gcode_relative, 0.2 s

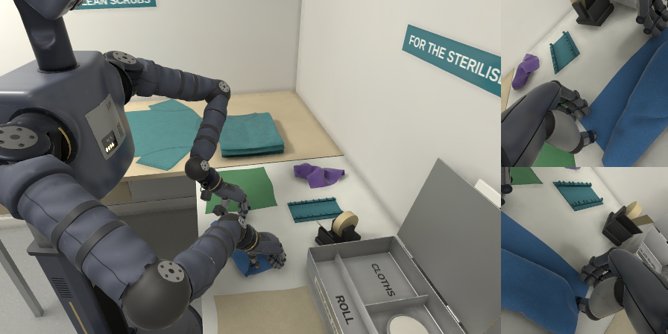R 483 -35 866, 0 0 -100, 82 58 0, 25, tips 15 27 125, 22 67 126, 3 67 126, -13 68 122, -29 69 110. L 384 142 868, -1 -1 -100, -97 -23 1, 25, tips 14 -26 125, 21 -66 126, 4 -65 125, -12 -66 122, -29 -68 110. Base. Camera 496 -663 1611, -6 83 -56, 100 6 -1

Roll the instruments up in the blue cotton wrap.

T1 G91 G1 X-1.0 Y-0.7 Z-0.2 A-0.2 B0.3 C0.0 S32.6
T1 M100 (index) -0.9 1.1 -0.1
T1 M100 (middle) -0.1 1.7 -0.1
T1 M100 (ring) -0.1 2.2 0.0
T1 M100 (little) 1.6 2.4 -0.6
T2 G91 G1 X1.2 Y-0.2 Z-0.2 A0.0 B0.0 C0.0 S33.0
T2 M100 (middle) -0.2 -2.2 0.1
T2 M100 (ring) -0.4 -2.3 0.0
T2 M100 (little) 0.8 -4.0 -0.8
